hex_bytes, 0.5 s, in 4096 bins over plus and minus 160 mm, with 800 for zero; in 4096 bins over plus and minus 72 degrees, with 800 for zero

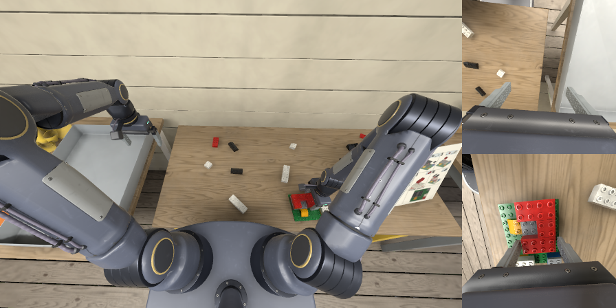R 367 785 265, 0 100 0, -7 0 100, 71. L -333 528 402, 0 100 0, -100 0 2, 110. Base. Camera 836, 0 83 55, 100 0 0

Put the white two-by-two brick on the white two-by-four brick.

8157FF7228008008005547FF7FC7FF800800800000800800800
